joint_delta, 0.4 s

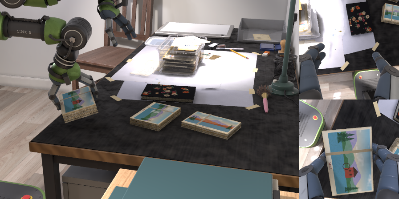R joints -10 14 71 8 -114 -26, 501 -72 66, 7 44 -90, 84 45 29, 94, tips 0 -56 145, 12 56 147, -12 55 147. L joints 25 2 100 50 -102 54, 534 298 173, 49 -9 -87, -18 -98 0, 116, tips 0 67 146, 12 -66 147, -12 -66 147. Torso joints 714. Camera 1020 -1194 544, -23 90 -37, 97 25 0

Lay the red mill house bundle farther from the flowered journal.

R495531461364499298486t500521500i500483500m500483500 L500500500500500500501t500500500i500500500m500500500
